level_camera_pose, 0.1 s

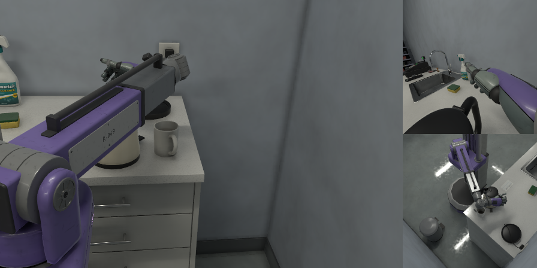R -260 471 1217, -75 59 -29, -50 -24 83, 0, tips 64 96 80, 24 89 110, 4 93 116, -14 87 111, -33 77 96. Camera 1585, 3 45 89, 100 -6 0
R435618554425559471450476583000t500500500i500500500m500500500r500500500l500500500

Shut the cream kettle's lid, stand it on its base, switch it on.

R432622558418541459451487586000m500501500r500500501
